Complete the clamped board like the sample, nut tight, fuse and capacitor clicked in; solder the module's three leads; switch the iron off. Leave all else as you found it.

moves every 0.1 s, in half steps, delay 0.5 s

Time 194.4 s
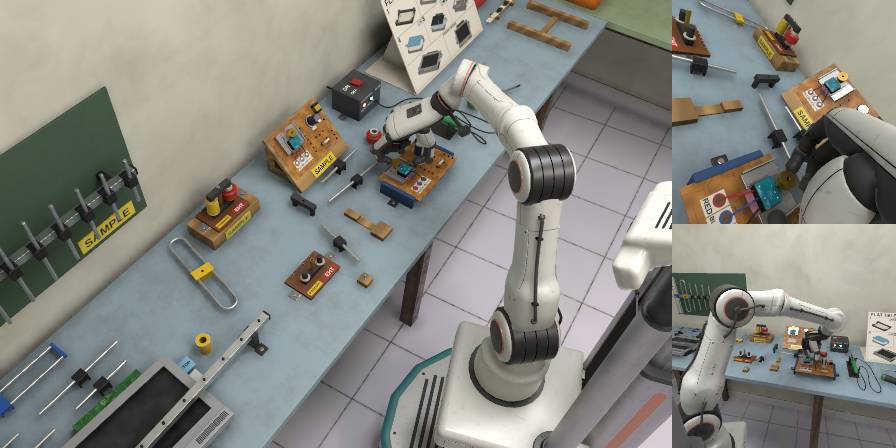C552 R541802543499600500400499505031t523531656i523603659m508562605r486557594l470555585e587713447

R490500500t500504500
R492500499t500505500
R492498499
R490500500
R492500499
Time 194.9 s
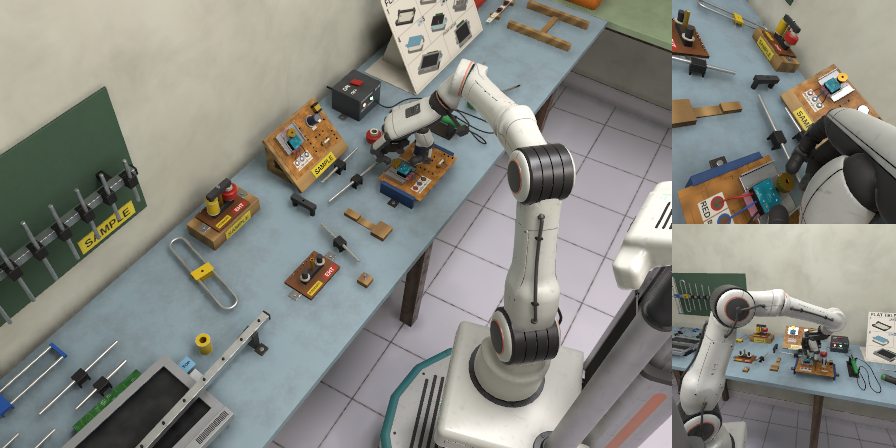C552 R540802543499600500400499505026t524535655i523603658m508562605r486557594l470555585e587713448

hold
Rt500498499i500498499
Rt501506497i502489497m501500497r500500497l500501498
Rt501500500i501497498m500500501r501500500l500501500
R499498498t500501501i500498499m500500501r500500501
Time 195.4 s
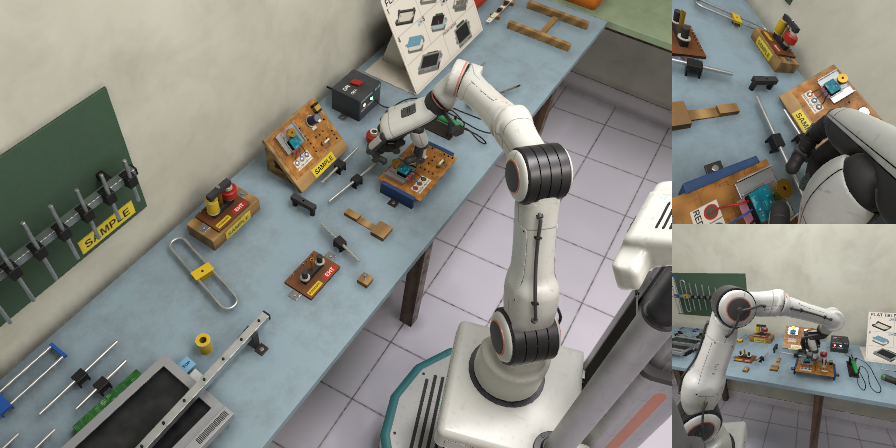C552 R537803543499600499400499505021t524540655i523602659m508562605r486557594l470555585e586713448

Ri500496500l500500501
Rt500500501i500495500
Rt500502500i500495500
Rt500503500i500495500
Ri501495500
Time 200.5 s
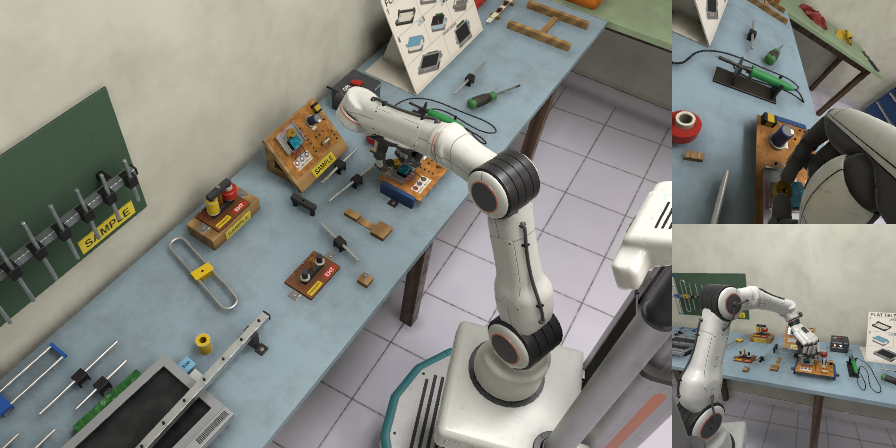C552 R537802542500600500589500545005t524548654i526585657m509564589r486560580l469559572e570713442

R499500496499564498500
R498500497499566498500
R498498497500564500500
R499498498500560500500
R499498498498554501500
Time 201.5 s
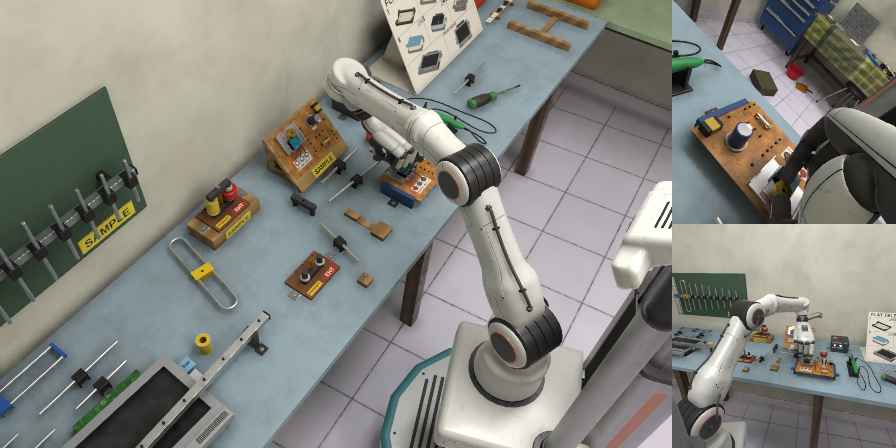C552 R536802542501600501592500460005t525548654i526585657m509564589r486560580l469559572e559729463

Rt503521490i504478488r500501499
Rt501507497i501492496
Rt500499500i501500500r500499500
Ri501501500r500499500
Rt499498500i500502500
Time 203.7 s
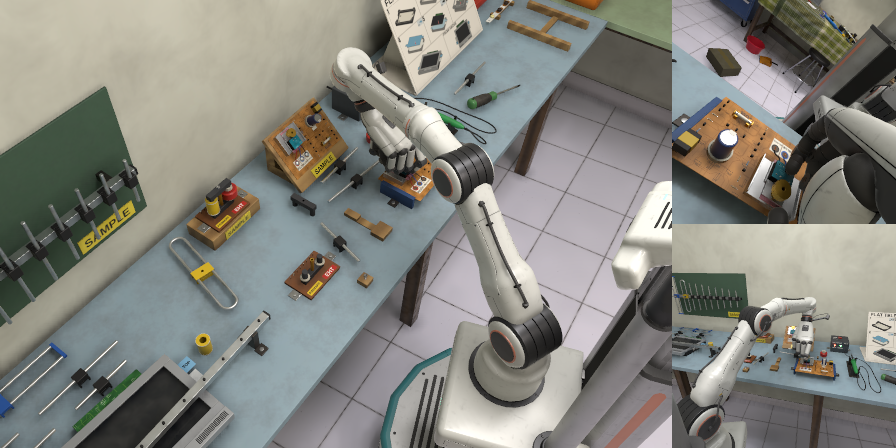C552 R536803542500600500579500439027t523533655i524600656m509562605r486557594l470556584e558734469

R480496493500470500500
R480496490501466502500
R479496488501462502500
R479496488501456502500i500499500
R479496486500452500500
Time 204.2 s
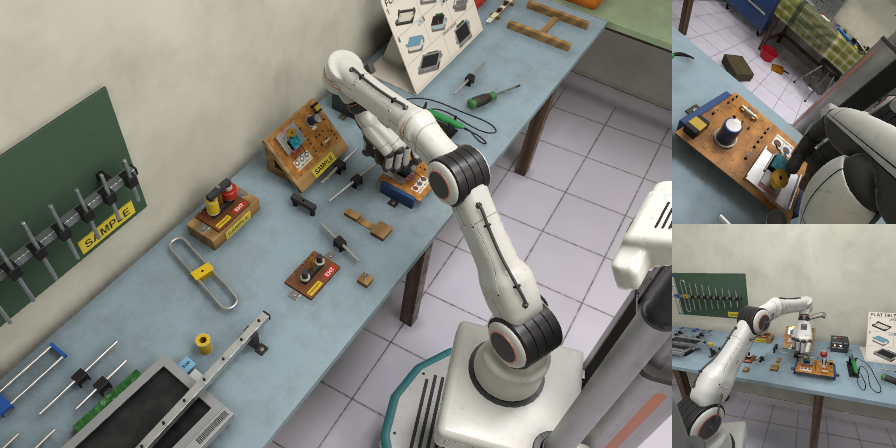C552 R532802542501600500586499449030t523531657i523602658m509562605r486557594l470556584e556735468

R482496489503446500500
R482498493501440502500i500498500
R490498500501436502500
R499500506500432500500i500499500
R513500508501430502500
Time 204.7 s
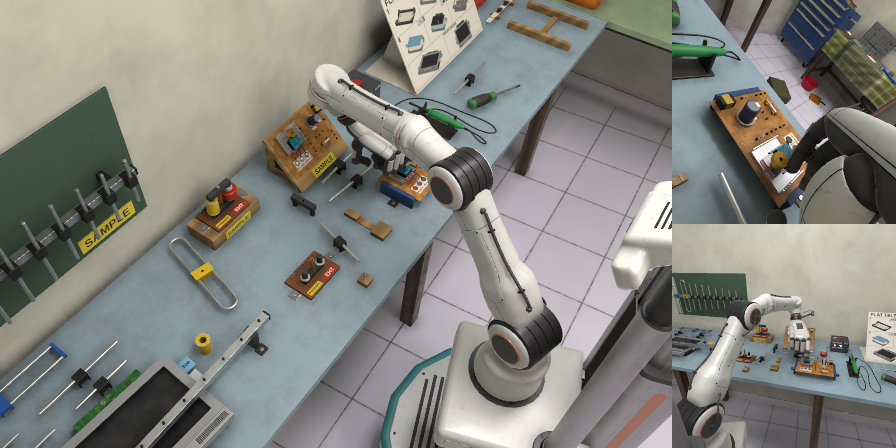C552 R526802539500600499599500483031t523531657i523604658m509562605r486557594l470556584e555729460

R525500506500430503500i500502500
R536498501500430503500
R543498498502430503500
R548498491502430503500i499503501
R550498487502432503500
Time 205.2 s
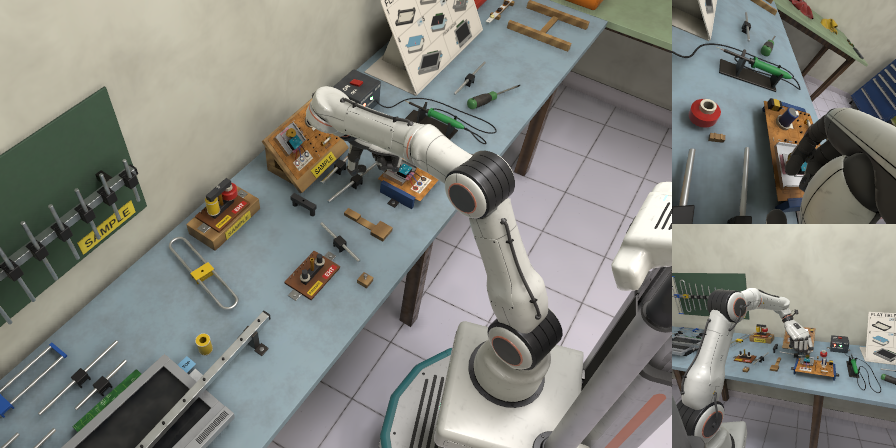C552 R523802539501600500591499542029t523531657i523600658m509562605r486557594l470556584e561718447

R553498480501436502500i498503501
R549498476500436503500
R538498477500444503500i500497500
R528498481501454502500i500495499
R522498483501456502500i501493499
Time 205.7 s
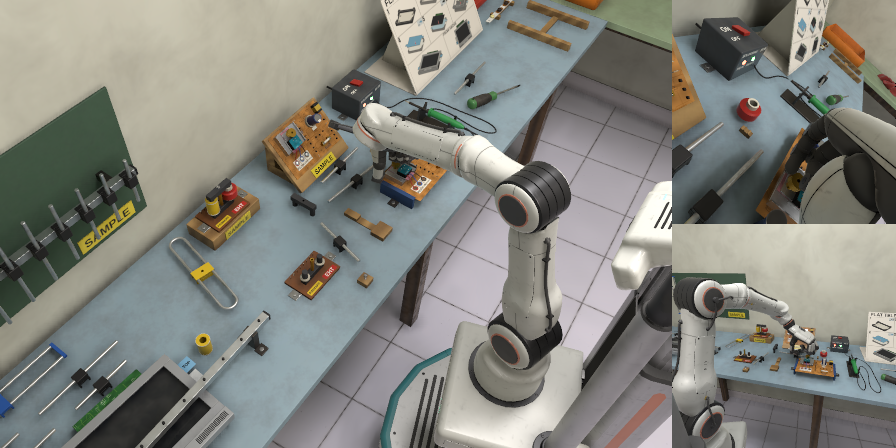C552 R532802539500600500544500590030t523531657i524603658m509562605r486557594l470556584e579708430

R516498485501458502500i501492498
R510498487501462502500i501492498
R508500487498464501500
R506500488498462501500
R502500493498460501500
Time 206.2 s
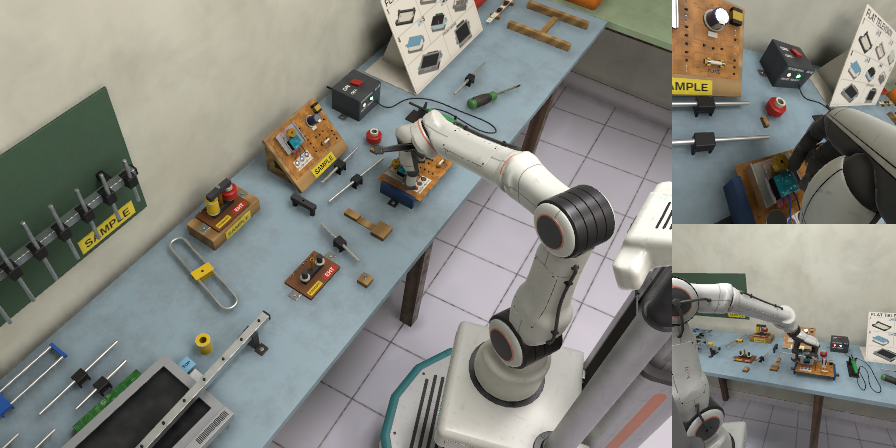C552 R542802534500600500491500600033t523531657i522608659m509562605r486557594l470556584e591705414

R498500497498458501500
R497500500498458501500i499502501
R494500505498456501500
R491500512498448501500i499503501
R490500520498442501500
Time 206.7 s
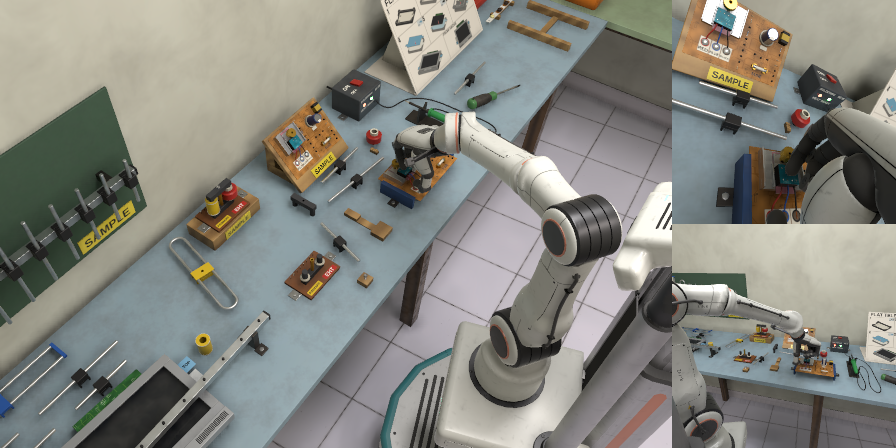C552 R545802531500600500456500590028t523531657i523599657m509562605r486557594l470556584e593705409

R490500530498438501500
R492500539498434501500
R495500544498430501500
R500500543498436501500i500501500
R503500530498462501500
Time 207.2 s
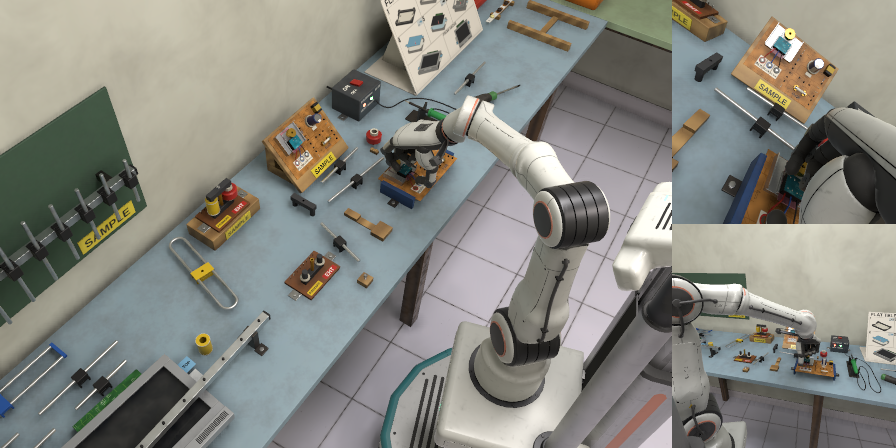C552 R543802532500600500421500561030t523531657i523601658m509562605r486557594l470556584e591705418

hold
hold
hold
R497500500t500504498
R493500500t501505498
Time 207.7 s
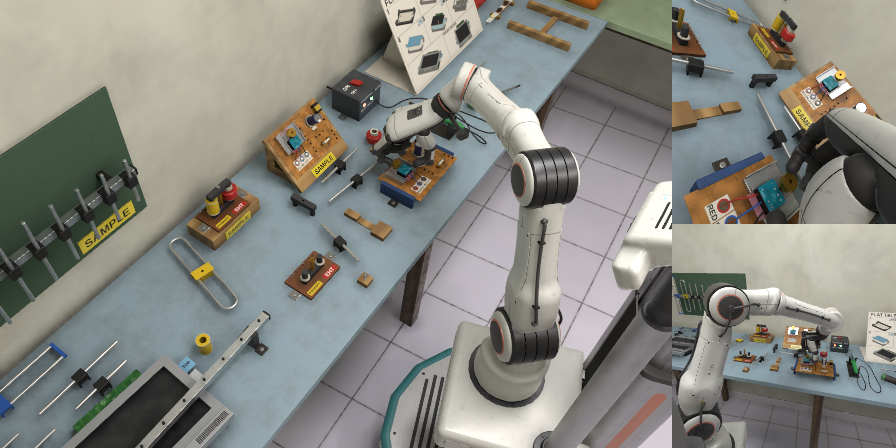C552 R541802542500600501400500506030t523531657i523603658m509562605r486557594l470556584e588711444

R490500500
R490500497
R490500497t500501500
R490500500
R490500500t500501499i501494497
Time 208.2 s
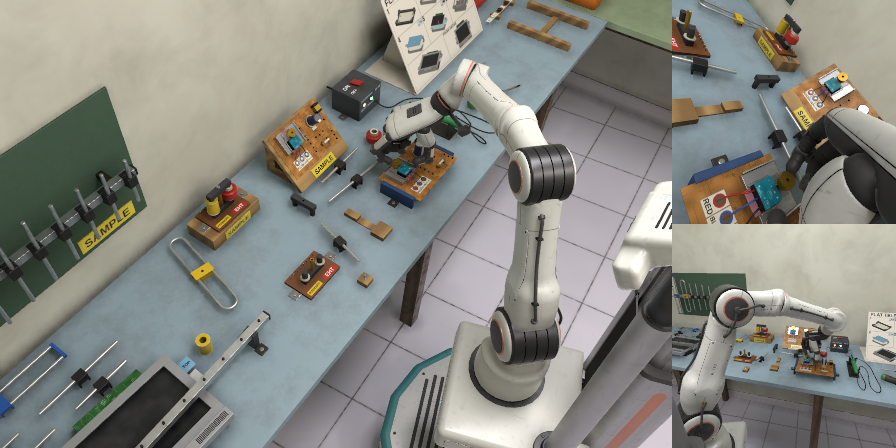C552 R541802543500600500400500505028t523533656i523603658m509562605r486557594l470556584e587713447

R492500499t500510496i502485494m500500497r500500497l501500498
Rt500504500i500496499m500500501r499500500l501500500
R499498498i500497501m500500501r500500501
Ri500498502
Rt500500501l500500501
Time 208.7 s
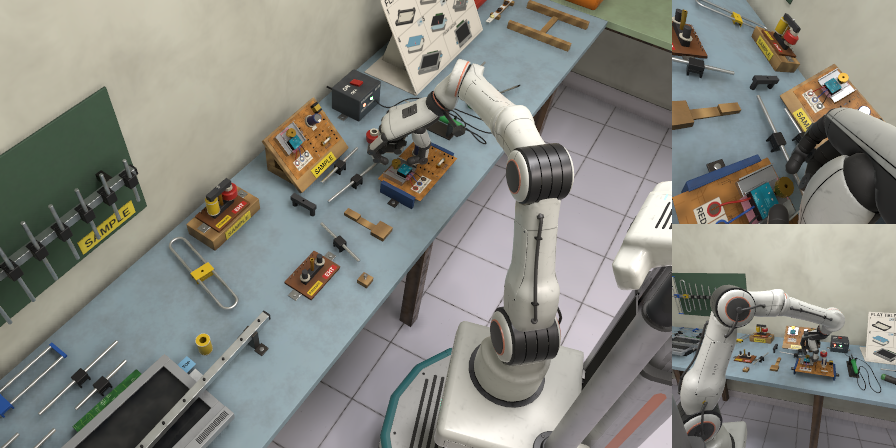C552 R538802543500600500400500505025t524536655i523602658m509562605r486557594l470556584e587713448

Rt501503500i501495500
Rt501505500i501495500
Ri500495500
Rt500503500i500495500
Rt500502500i500501500
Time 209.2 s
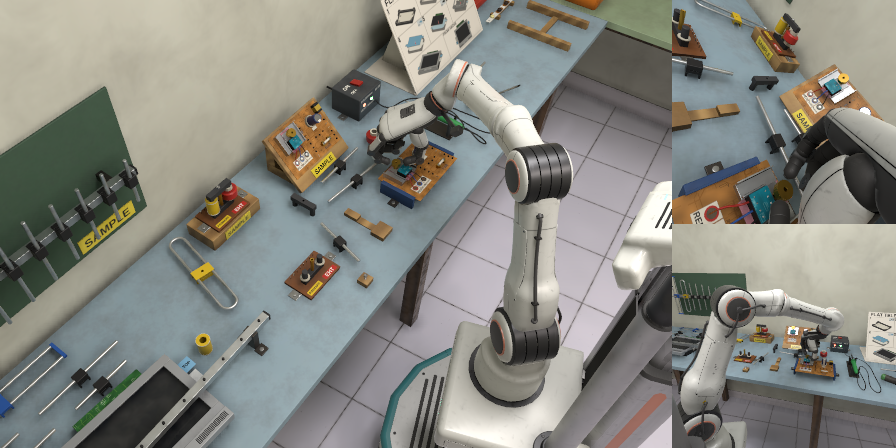C552 R537803543500600500400500505015t524540655i524592656m509562605r486557594l470556584e586713448

Rt500503500
Rt500503500
Rt500504500
Rt501506497i501492497m500500499r500500498l500500499
Rt502516491i503482491m500500496r500500496l500500496
R499498498500510500500t503525485i505474485m500499495r500500496l501500496
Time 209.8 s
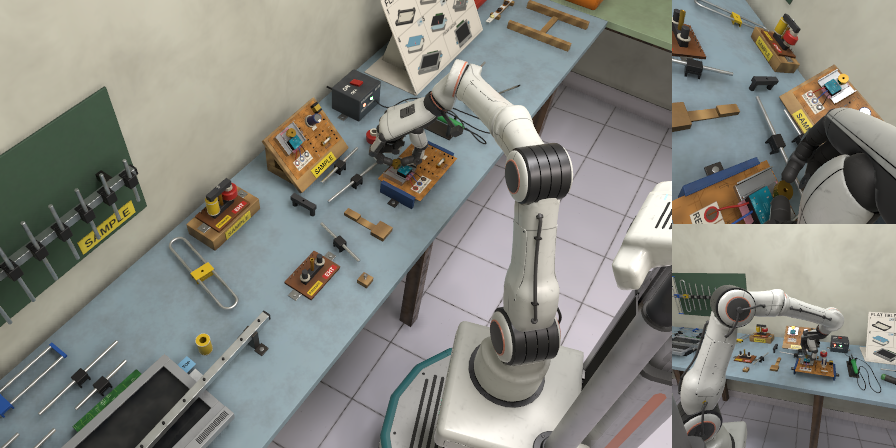C552 R537803543500600500400500505007t525546655i525588657m509562605r486557594l470556585e586713448

R499498498500524500500t503526486i505474485m500500495r500500496l501501496
R502498499500540500500t503527486m500500495r500500496l501501496
R502498499502550499500m500500496r500500496
R502500499502560499500t503527485i505474484m500500496r500501496l501501497
R502500499502566499500m500500496r500501496l500501497
R502500499502560499500m500500496r499501496l500501497
R502500499502552499500m500500496r499501496l500501497
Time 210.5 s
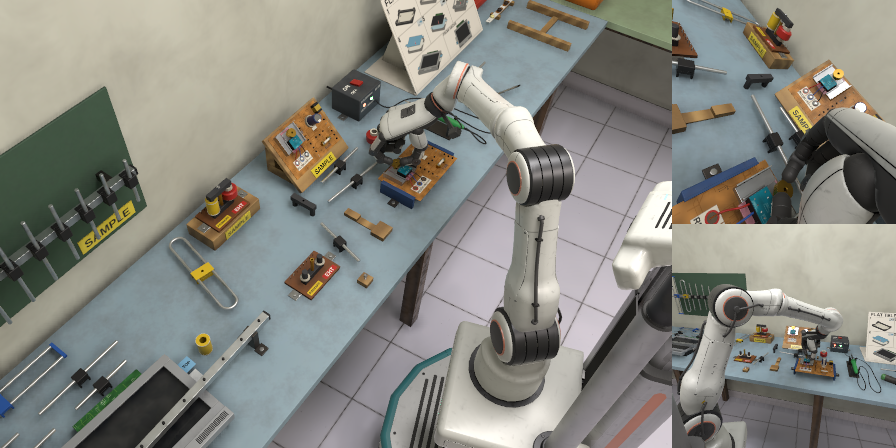C552 R537803543500600499401500514003t525549654i525586656m509561600r486557590l470556581e587712446

R502500499502548499500
R502500499502546499500m500501497r500502498l500501498
R502500499502544499500
R502500499500540497500m500502498r500502499l500501499
R502502499499540498500
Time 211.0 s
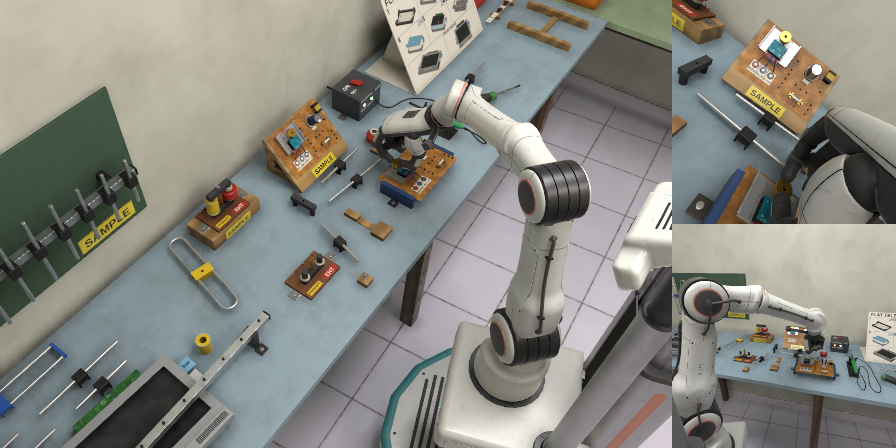C552 R537802543499600499423500564003t525549654i527586656m509562593r486558583l470558575e588707431

R503502498500540500500
R503502498500540500500
R502502499499538498500
R502502499499534498500
R503500500499526498500
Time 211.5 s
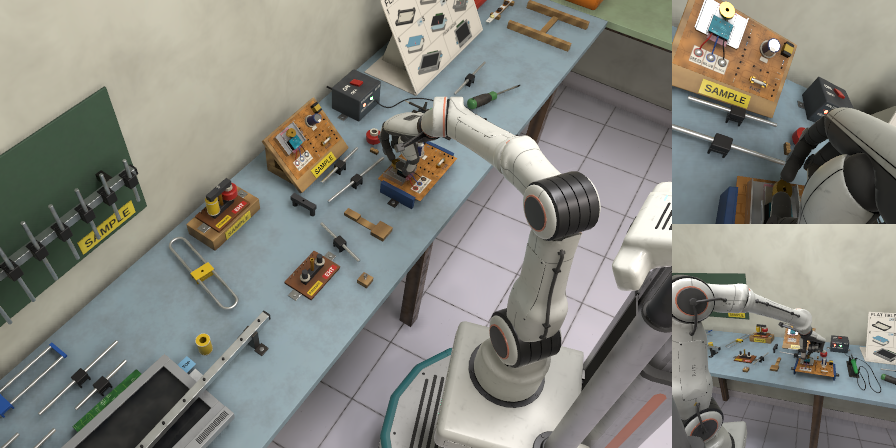C552 R537802543500600500456500590004t525549654i527586656m509563589r486560580l469559572e589706423

R503500500499514498500
hold
hold
R504502499500512500500
R504502499500526500500
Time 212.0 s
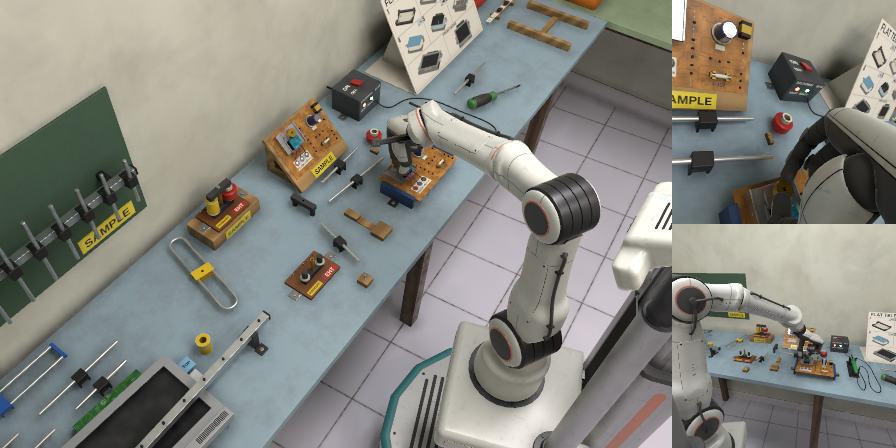C552 R537802543499600500490500599005t525549654i527586656m509564589r486560580l469560572e588706421

R504502499498540501500
R504502499497552500500
R505502496499562498500
R505502496499566498500
R505500496499568498500
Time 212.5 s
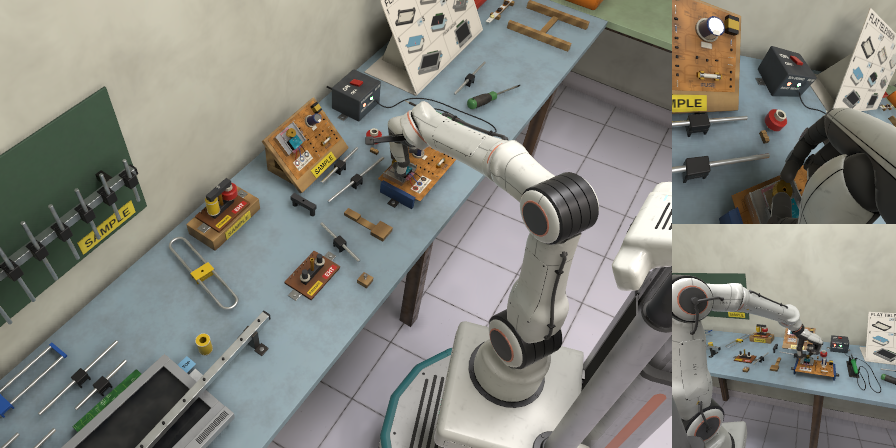C552 R537802542500600501499499600005t525549654i527586656m509564589r486560580l469560572e587706422

R505500496497568500500
R506500495497564500500
R506502495497558500500t507527485r499501499
R506502495497546500500
R506502495497534500500
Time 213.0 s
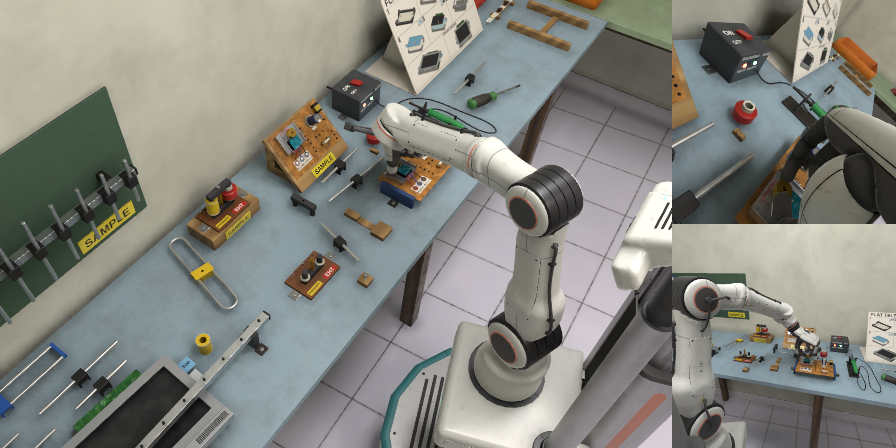C552 R537802542499600501545499589005t524549654i527586657m509564589r486560580l469560572e582707428

R506502495497520500500
hold
Rt509528484
hold
R505502494497508500500
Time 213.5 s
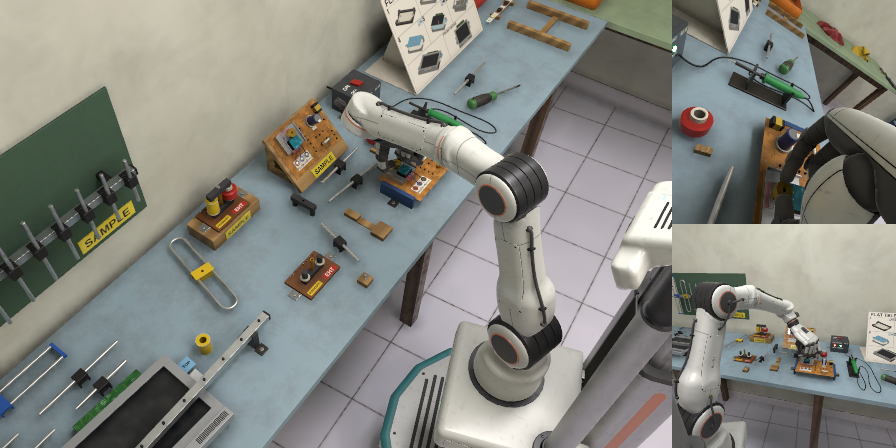C552 R537802542500600502585499553004t521549655i527585656m509564589r485561579l469560572e572712439

R505502494497528500500
R504502495498548501500
R504502495498558501500
R504502495498556501500
R504502495498538501500
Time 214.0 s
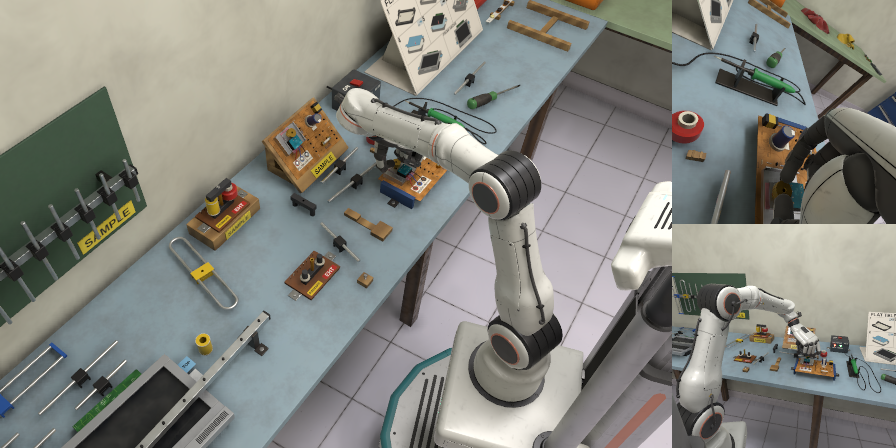C552 R537802542500600501588499547004t522549655i527585656m509564589r485561579l469560572e570713441

Rt510529483i503476485
hold
hold
R504502492496516501500
R504502492498530501500
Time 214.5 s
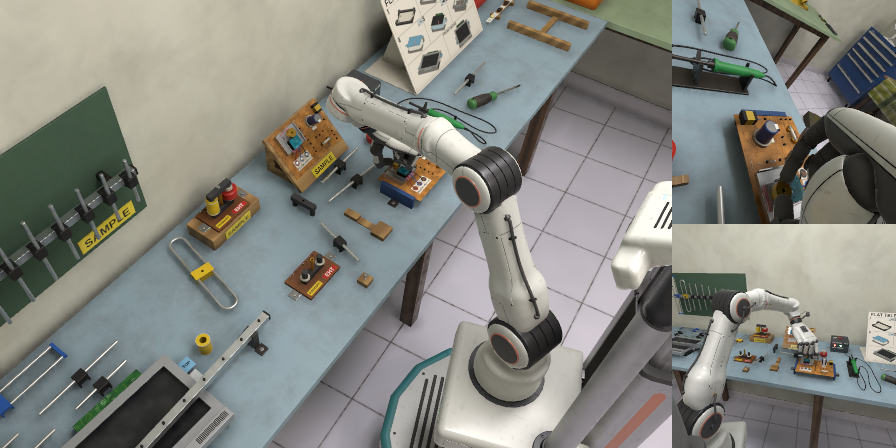C552 R537802542500600501599499511004t521549655i527585656m509564589r485561579l469560572e564719450

R502502493498536501500
R502502493498534501500
R502502493498522501500t512529483
R502502493498510501500
hold
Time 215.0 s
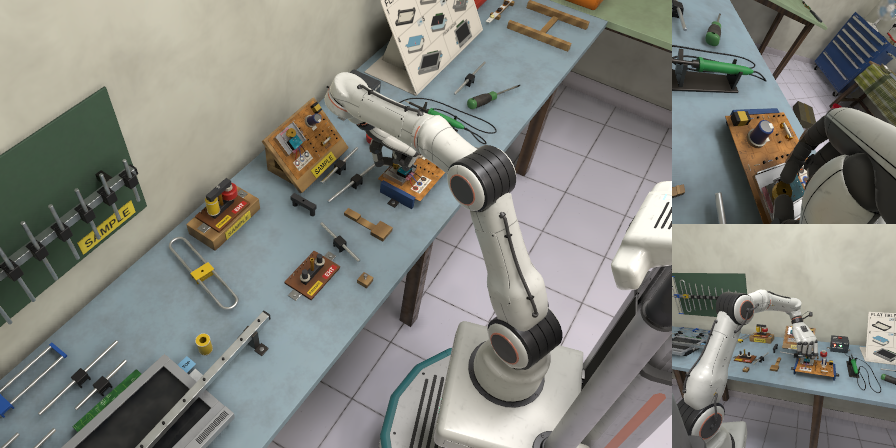C552 R537802542501600501600499502005t521548655i527585656m509564589r485561579l469560572e562721453

hold
R501500492498518501500
R501500492498532501500
R502502496498536501500
R502502499497534502500t511530482i504477487
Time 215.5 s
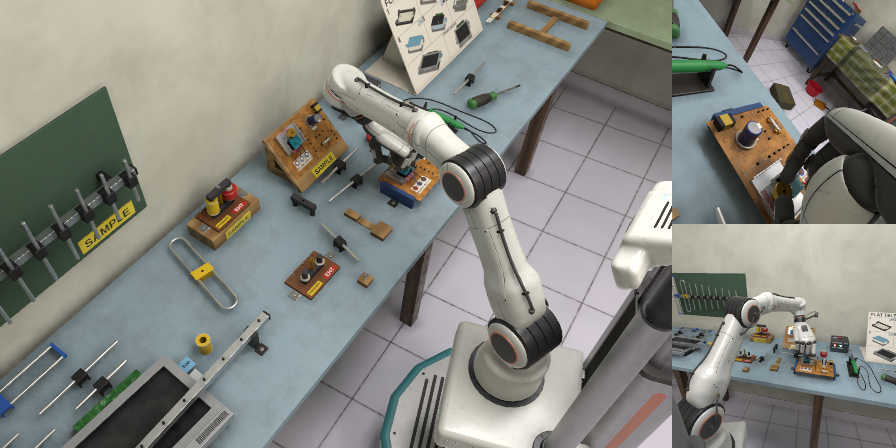C552 R537802542501600501598499481005t521548655i527585656m509564589r485561579l469560572e560725458

R502502496497522502500
R502502496
hold
hold
Rt507516492i502488495
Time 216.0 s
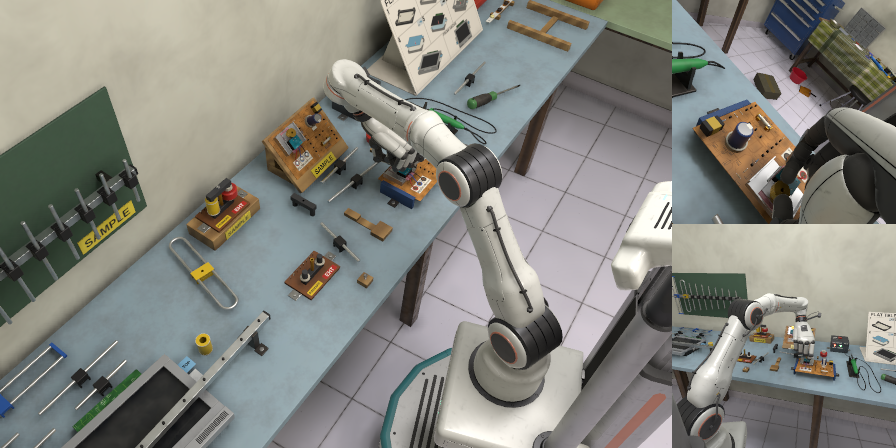C552 R536802542501600502594499465005t522548655i526584656m509564589r485561579l469560572e559728462

Rt500501500i500499500
Rt500499500i500501500
Rt501498500i500502500
Rt501498500i500503500
Rt501497500i499503500
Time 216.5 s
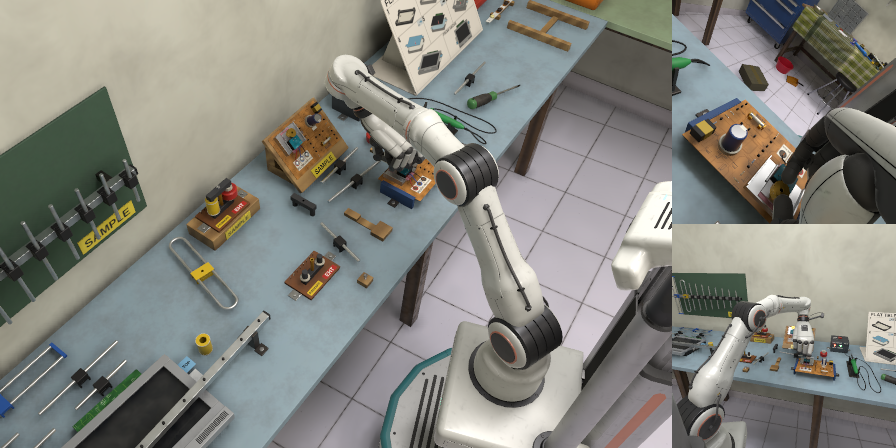C552 R536802541501600501591500458004t522548655i525584656m509564589r485561579l469560572e559730464

Rt502492499i499508500m500498506r500498505l501497503
Rt503491499i499507501m500497510l500498504
Rt502494500m500497511r501496506l501497508
Rt501499500m500500509r500498507l500499505
Rt500502500i500501500m500501506r500499506
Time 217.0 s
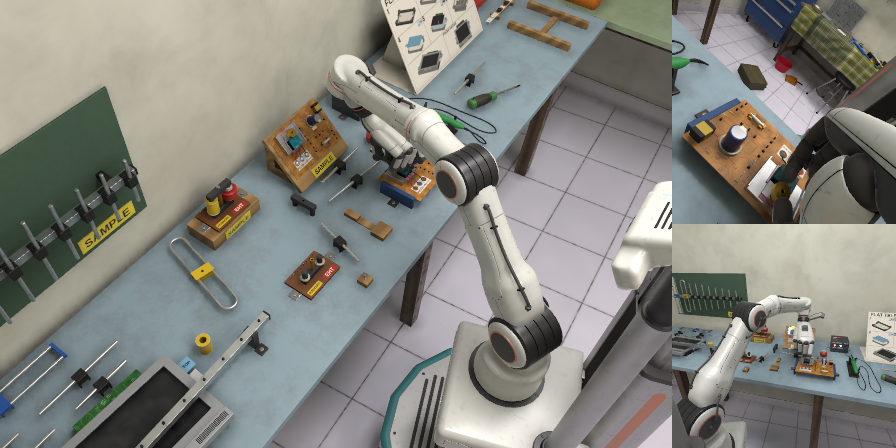C552 R537802542501600500590500457009t521545655i525586655m509564589r485561579l469560572e559730464

Rm500501504r500501505l501500502
Rr500500503l501500502
Rr500500503l501500502
R502498499500494500500m500500501l500500503
R502498499500482500500
